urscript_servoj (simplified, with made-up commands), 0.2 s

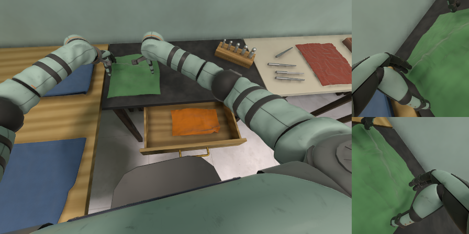R joints 67 13 -47 57 45 -76 69, 655 -10 837, 2 -1 -100, 100 7 2, 71, tips 13 -3 104, 18 81 106, 3 81 105. L joints 67 38 -59 63 69 -56 42, 674 174 835, 1 -1 -100, -96 26 -1, 72, tips 13 3 104, 18 -81 106, 4 -81 106. Torso joints 240. Base. Camera 127 -3 1343, 41 -12 -91, -21 -98 4
right: servoj([1.1713, 0.2280, -0.8141, 0.9861, 0.7855, -1.3227, 1.2002])
right: rq_move(29)
right: set_thumb([0.013, -0.003, 0.104])
right: set_index([0.018, 0.081, 0.106])
right: set_middle([0.003, 0.081, 0.105])
left: servoj([1.1713, 0.6591, -1.0237, 1.0918, 1.2037, -0.9795, 0.7253])
left: rq_move(29)
left: set_thumb([0.013, 0.003, 0.104])
left: set_index([0.018, -0.081, 0.106])
left: set_middle([0.004, -0.081, 0.106])
set_torso([0.240])
set_base([0.000, 0.000, 0.0000])

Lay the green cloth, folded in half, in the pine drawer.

right: servoj([1.1759, 0.2212, -0.8157, 0.9759, 0.7837, -1.3208, 1.2002])
right: set_index([0.017, 0.081, 0.106])
left: servoj([1.1691, 0.6624, -1.0220, 1.0895, 1.2086, -0.9752, 0.7168])
left: rq_move(30)
left: set_index([0.018, -0.081, 0.105])
left: set_middle([0.004, -0.081, 0.105])
set_base([0.000, -0.001, -0.0005])
